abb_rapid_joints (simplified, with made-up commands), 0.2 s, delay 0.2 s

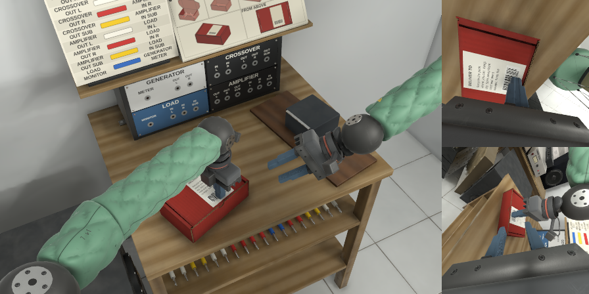R joints 129 62 -141 140 28 -22 -9, 625 -163 176, 58 63 -52, 47 27 84, 40. L joints 99 20 -105 99 96 -77 -12, 738 -73 76, 0 0 -100, -100 -2 0, 0. Torso joints 562. Base. Camera 211 362 968, 52 -45 -73, -69 -72 -6
T_ROB_R: MoveAbsJ [129.2,62.1,-140.8,139.6,28.4,-21.8,-9.1], v10, fine, tool0;
T_ROB_R: g_MoveTo 40.2;
T_ROB_L: MoveAbsJ [98.5,20.2,-105.0,99.2,95.7,-76.7,-11.5], v10, fine, tool0;
T_ROB_L: g_MoveTo 0.0;
Set_torso [562.2];
Set_base [0.0,0.0,0.0];

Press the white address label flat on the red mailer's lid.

T_ROB_R: MoveAbsJ [129.2,62.1,-140.8,139.5,28.4,-21.8,-9.1], v10, fine, tool0;
T_ROB_L: MoveAbsJ [98.9,20.1,-105.0,99.0,96.3,-76.9,-11.7], v30, fine, tool0;
Set_base [0.1,-0.1,0.0];
